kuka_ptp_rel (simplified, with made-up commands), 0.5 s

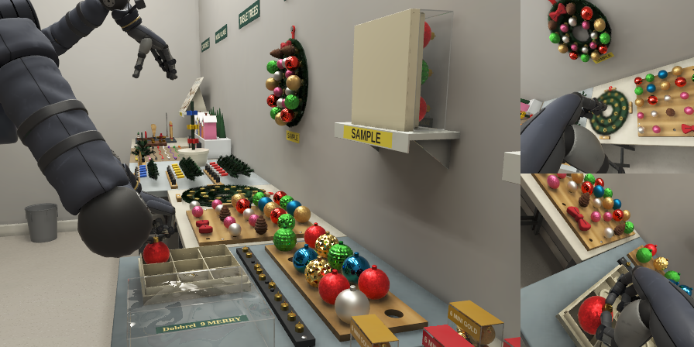R joints 14 37 -63 128 -9 -87 73, 375 -118 49, 6 -1 -100, 100 -7 6, 2, tips 17 33 106, 18 58 108, 7 43 68, -10 41 61, -22 41 55. L joints 92 42 -64 106 66 -97 57, 559 170 427, 0 0 -100, -100 0 0, 96, tips 15 12 123, 21 -106 124, 4 -106 125, -13 -107 122, -28 -104 102. Torso joints 762. Base. Camera -111 -965 377, 68 72 -18, 73 -69 0

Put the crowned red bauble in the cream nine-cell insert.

R: PTP_REL {A1 -0.12, A2 -0.09, A3 -0.07, A4 -0.38, A5 -0.20, A6 0.33, A7 0.10}
R: GRIP(0.0)
